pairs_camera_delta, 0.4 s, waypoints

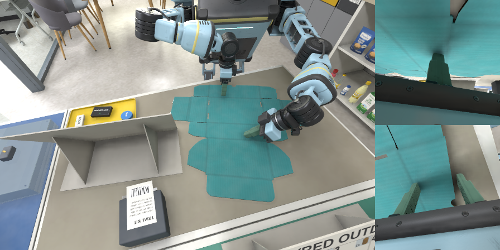R 172 -177 847, 6 65 76, 13 -76 63, 70. L 230 35 678, -56 37 74, -35 71 -61, 0. Base. Camera 587, -7 -62 -78

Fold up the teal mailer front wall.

R: position x=-5 y=-5 z=-48 rotation rx=+0.0 ry=+0.0 rz=-0.1 | L: position x=+1 y=+9 z=+12 rotation rx=+0.4 ry=+0.9 rz=-0.7 | base forward=+0 left=+0 turn_left=+0.0
